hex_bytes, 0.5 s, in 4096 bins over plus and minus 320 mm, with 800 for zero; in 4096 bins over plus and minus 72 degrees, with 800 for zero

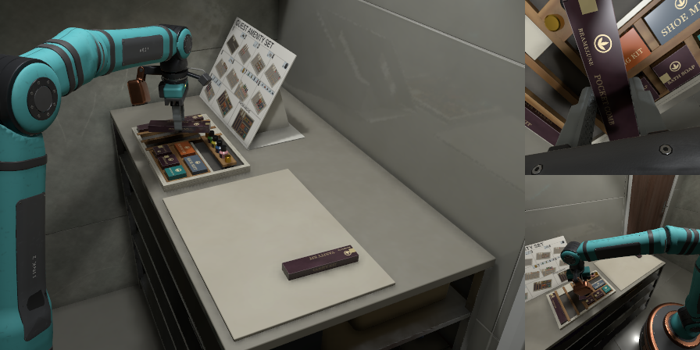R -226 640 1289, 0 100 -1, -2 -1 -100, 34. Camera 744, 0 53 85, 100 -1 0

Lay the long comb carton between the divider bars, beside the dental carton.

7245FE8FA7FD7FF5A8B90
